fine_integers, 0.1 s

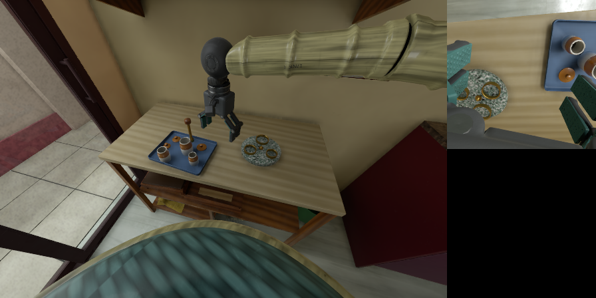R 446 302 259, 0 0 -100, 0 100 0, 112. Camera 115 47 602, 56 40 -72, 59 -81 0
44602,30168,25907,14,31413,9,11200

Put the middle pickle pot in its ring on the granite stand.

44602,30168,25907,14,31413,9,11200
